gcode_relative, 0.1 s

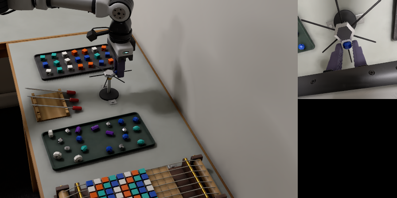R 829 40 91, 1 0 -100, 16 99 0, 21. Base. Camera 279 -969 930, 43 64 -64, 86 -50 7

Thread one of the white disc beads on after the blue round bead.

G91 G1 X-3.7 Y-1.4 Z7.8 A-0.3 B0.0 C0.0 S21.4
